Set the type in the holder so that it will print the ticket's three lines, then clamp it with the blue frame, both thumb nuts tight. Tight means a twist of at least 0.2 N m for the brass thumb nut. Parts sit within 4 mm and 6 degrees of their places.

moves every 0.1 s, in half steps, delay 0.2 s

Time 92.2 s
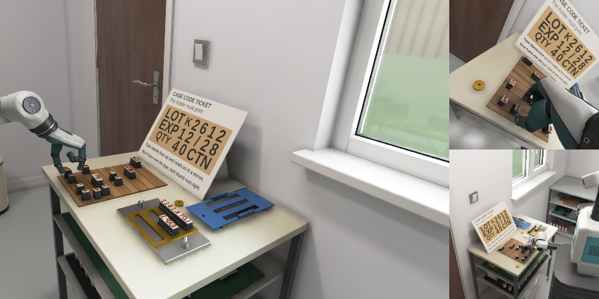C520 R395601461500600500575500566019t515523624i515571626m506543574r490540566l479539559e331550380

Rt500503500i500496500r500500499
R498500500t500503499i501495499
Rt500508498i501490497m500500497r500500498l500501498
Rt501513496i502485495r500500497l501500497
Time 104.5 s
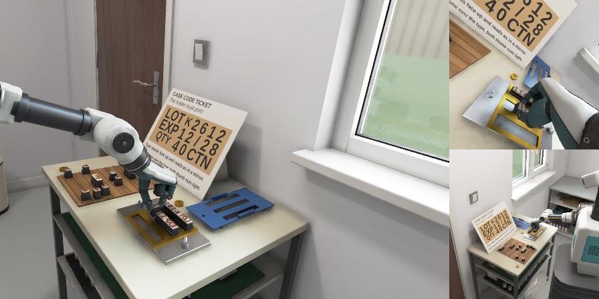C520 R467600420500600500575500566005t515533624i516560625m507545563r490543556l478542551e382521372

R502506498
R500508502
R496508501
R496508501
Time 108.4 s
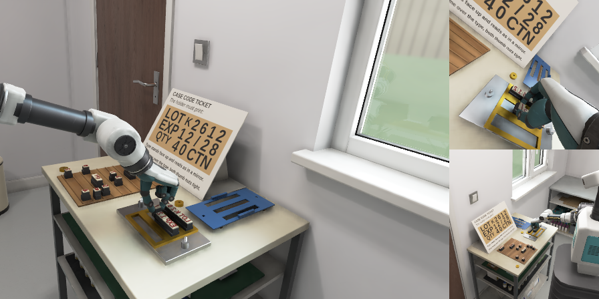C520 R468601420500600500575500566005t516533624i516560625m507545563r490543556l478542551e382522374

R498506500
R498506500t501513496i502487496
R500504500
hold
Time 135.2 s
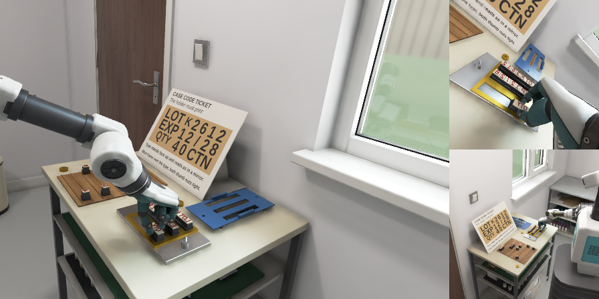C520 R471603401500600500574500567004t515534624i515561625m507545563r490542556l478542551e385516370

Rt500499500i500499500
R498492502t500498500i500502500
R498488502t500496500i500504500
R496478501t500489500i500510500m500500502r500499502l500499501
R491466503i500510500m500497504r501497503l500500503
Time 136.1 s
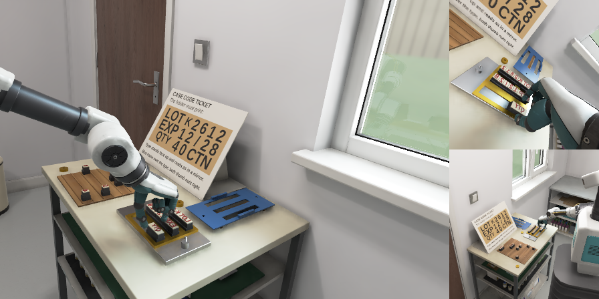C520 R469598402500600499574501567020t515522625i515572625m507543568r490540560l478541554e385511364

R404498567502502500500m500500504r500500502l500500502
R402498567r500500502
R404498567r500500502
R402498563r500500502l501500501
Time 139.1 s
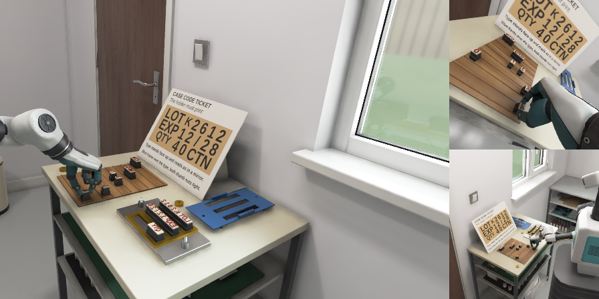C520 R415605439500600500575500566004t515533624i515560626m507544571r490540563l479539557e354535359

Rt501509498i501491497m500500497l500500498
R502500502m500500497r500501497l500500498
Rm500500497l500501498
Rm500500497l500501498
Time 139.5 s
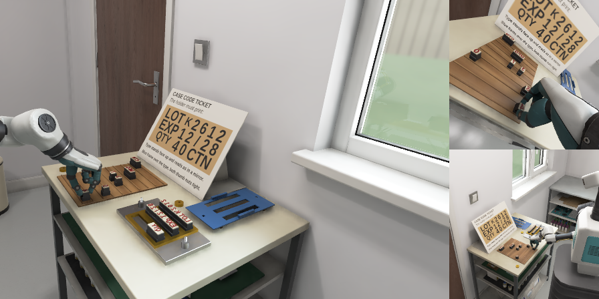C520 R415605439500600500575500566004t515533624i516560626m507544567r490540559l479540554e354535359

Rt501509498i501492498m500501498r500501499
Rt501508498i501493498r500502499l500501499
Rm500500501
R500492502t501506498i501494498r499501501l500500501
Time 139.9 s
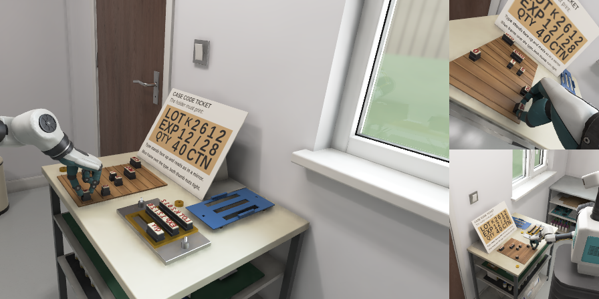C520 R416605439500600500575500566005t515533625i515560626m507545563r490542557l478541552e354535359

R500476502i501495498m500499502r499499502
R509458495t501505499m499500503l501499502
R531442483t501508498i501492498r500499502
R558446465t501512496i502488496m500500501r501500500
R583464451t501515495i502485495m500500498r500501499l500501499
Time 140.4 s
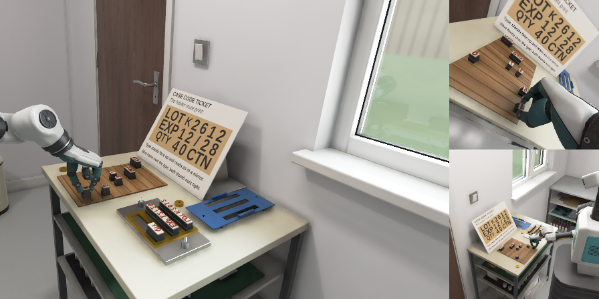C520 R416601439500600500575500566005t515533624i516561625m507544565r490542558l478541553e356532357

R595486441m500500497r500501498l500501498
R603492438r500501498
R603492438m500501498r500501498
R603492438
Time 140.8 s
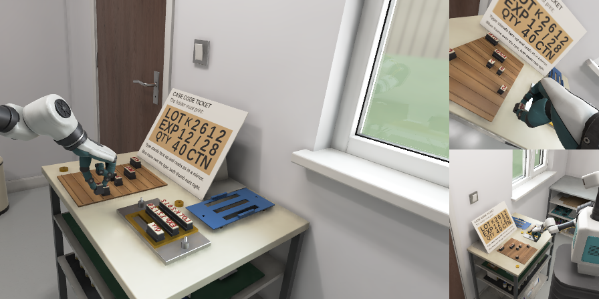C520 R430595430500600500575500566004t515533624i516560625m506544565r490542558l478541552e373514351

R602494438500498500500
R600494437
R588500444
R566516456
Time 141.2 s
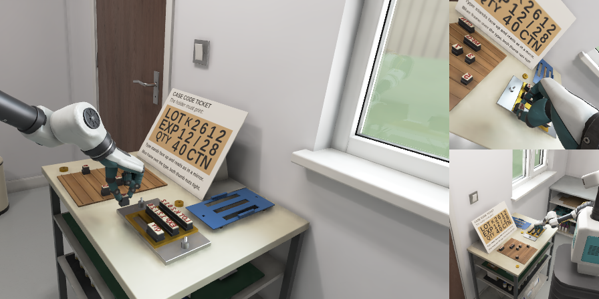C520 R450594417499600500575500566004t515533624i516560625m506545563r490543556l478542551e381505354

R539528472
R516532488
R503522496
hold
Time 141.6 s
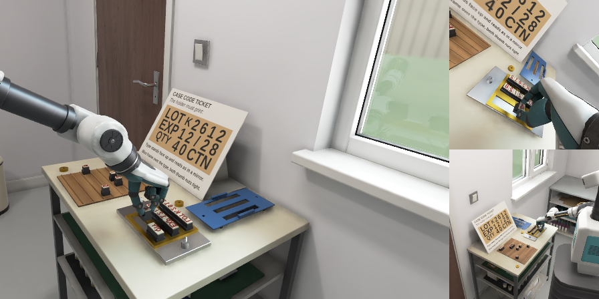C520 R465597408499600500575500566004t515533624i516560625m506545563r490543556l478542551e384510360

hold
hold
hold
hold
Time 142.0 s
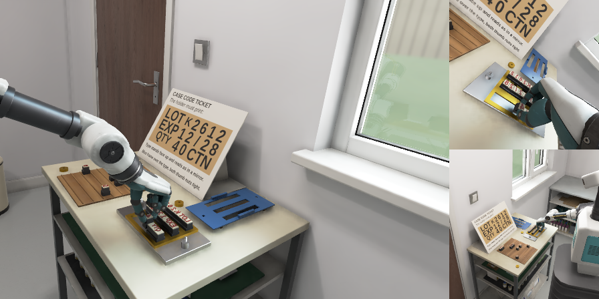C520 R466601407500600500575500567004t515533624i516560625m506545563r490543556l478542551e383513363

hold
R493494503
hold
hold
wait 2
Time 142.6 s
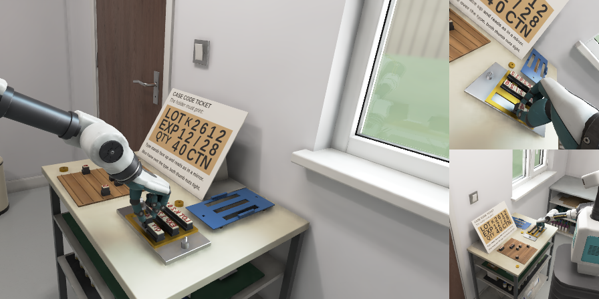C520 R465600408500600500575500567004t515533624i516560625m506545563r490543556l478542551e383513363

R500498498
R503500496500500498500
R500504498
R498506502
R496506501
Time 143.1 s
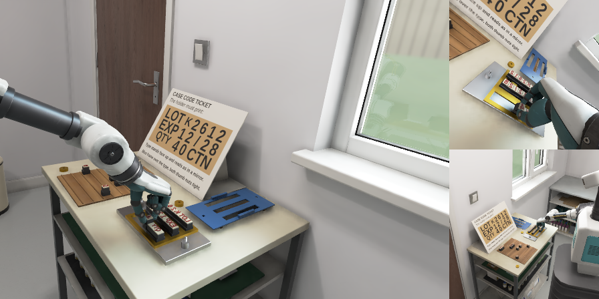C520 R466601407500600500575500567004t515533624i516560625m506545563r490543556l478542551e383514363

R498506502
R498506500
R498504500
R498500500
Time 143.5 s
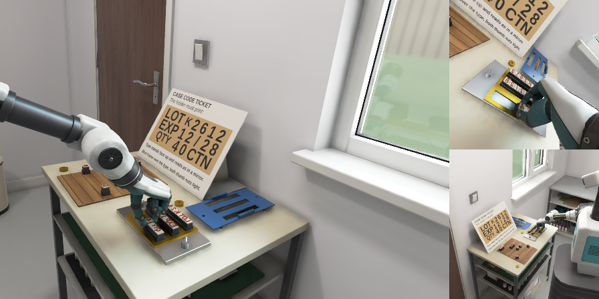C520 R466603407500600500575500567004t515533624i516560625m506545563r490543556l478542551e382515365

hold
hold
Rt501512496i502488496
R498494500t501504499i501495499
Rt500499500i500501500
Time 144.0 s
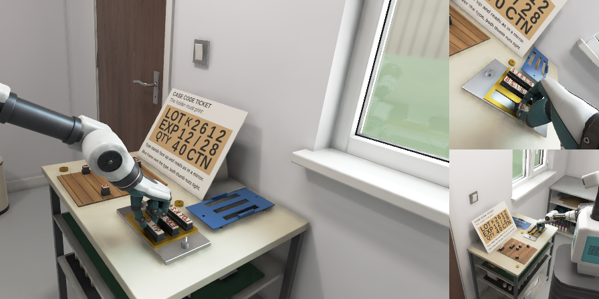C520 R466604407500600500575500567004t515533624i516560625m506545563r490543556l478542551e382516366

R498490502t500497500i500503500
R497476504t499495500i499505500
R490462509t499489500i499511500m500500503r500500503l500499503
R469458529t499491500i499509500m500499507r500498506
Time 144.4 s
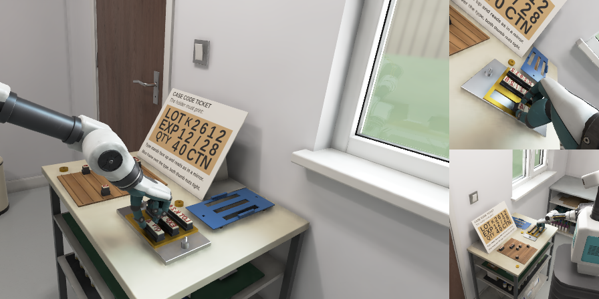C520 R466603406500600500575500567008t516531624i516562626m506545563r490543556l478542551e382516365

R442466557t500495500i500505500m500497506r500499504
R422478580m500499506r500497504l501498503
R414490589m500501503r500498504l501498503
R414498591m500501503l501499503
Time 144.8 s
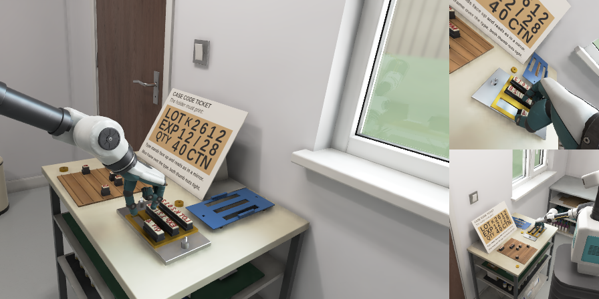C520 R460597413501600500574500567021t515522624i515572626m507543569r490542561l478540554e382510359

R414500591m500500502
R414498591r500501502l500500502
R414498591m500500502
R416498590
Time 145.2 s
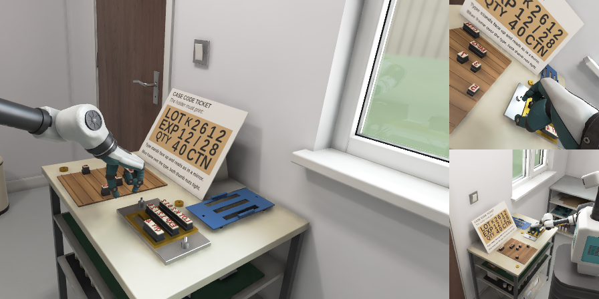C520 R444597430501600500575500566021t515522624i515571626m507544573r490540565l479539558e376517358

R414500591l500500501
R416500592
R416500592
R416500592500502500500
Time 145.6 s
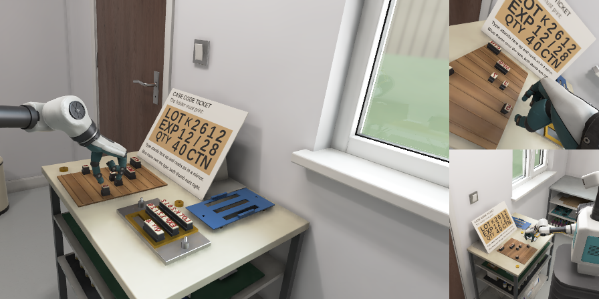C520 R428597447501600500575499566021t515522624i515571626m507544574r490540566l479539559e365532365

R416500590
R417500588
R421500584
R431502572
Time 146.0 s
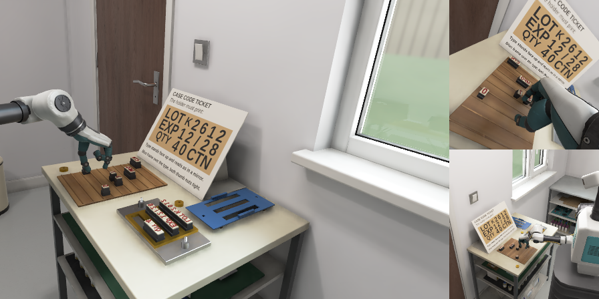C520 R412597465501600500575499566021t515522624i515571626m507544574r490541566l479539560e349547381

R446504558
R464508537
R480512521
hold
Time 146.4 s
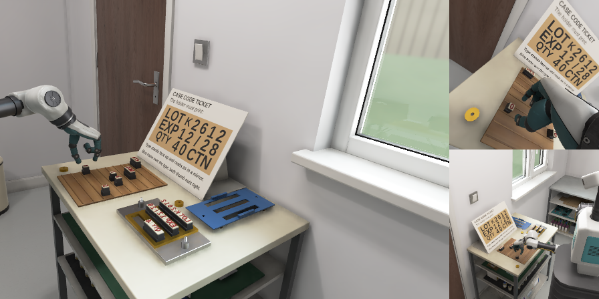C520 R400598478501600500575500566021t515522624i515571626m507544574r490541566l479539560e334553397

R496504501
hold
hold
hold
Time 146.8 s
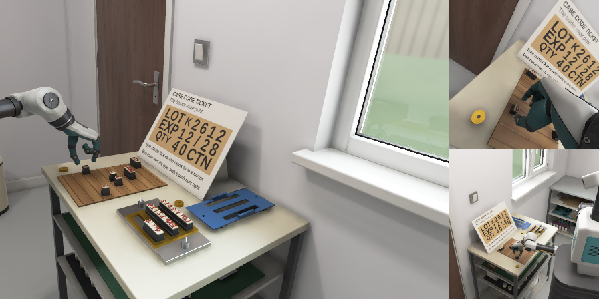C520 R398600479501600500575500566021t515522624i515571626m507544574r490541566l479539560e331553400

hold
R500498500
R502498500
hold
R500498500
hold
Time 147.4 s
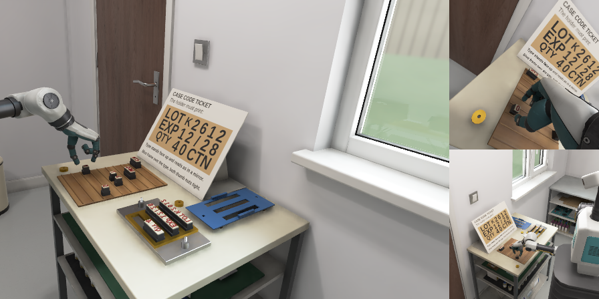C520 R398600479501600500575500566021t515522624i515571626m507544574r490541566l479539560e331553400

hold
R498514502500498500500t500512500i501488500
R498530502t500504499i500495499r500500499
R498530502500498502500t501509498i501490498m500500498r500500498l500501498
R498516502t500504500i500495500m499500500r500499500l501500500
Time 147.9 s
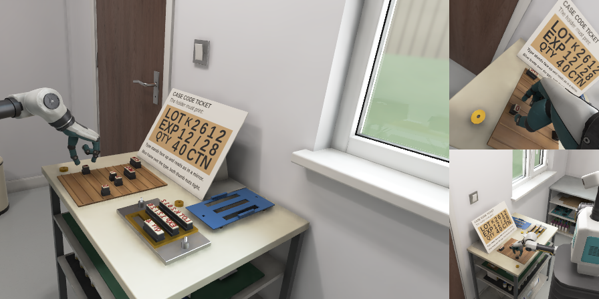C520 R399601479501600500575499566018t515524625i515569626m507544574r490541566l479539560e331553400

Rt500501501i500498501r500500501
Rt499496501i499502501m500500501l500500501
Rt500502499i500497498r500500499
R500498500t501512497i502487496m500500497r500500497l500500498
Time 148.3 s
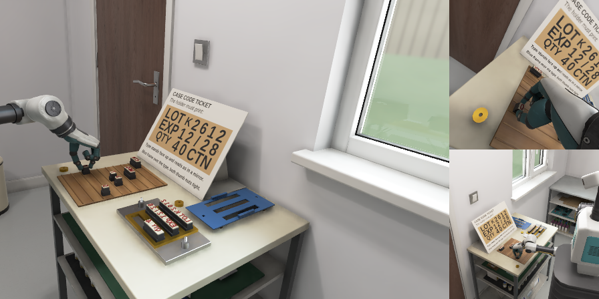C520 R398605479500600500575500567007t515531624i516561626m506544574r490540566l479539559e332553400

Rt501516496i502484495l501500497
Rm500500497r500500497
Rm500500497r500500497l501501497
R498488502m500500497r500500497
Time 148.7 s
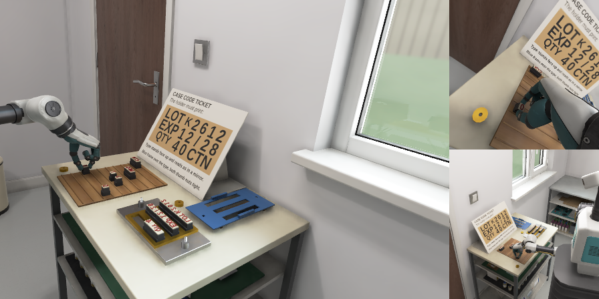C520 R399605479500600500575500567005t515532624i516559625m506544572r490540564l479539558e332553400

R498472500m500500497r500500497l500500498
R508454489m500500497r500500497l500500498
R527442470
R549448447m500500497r500501497l500501498
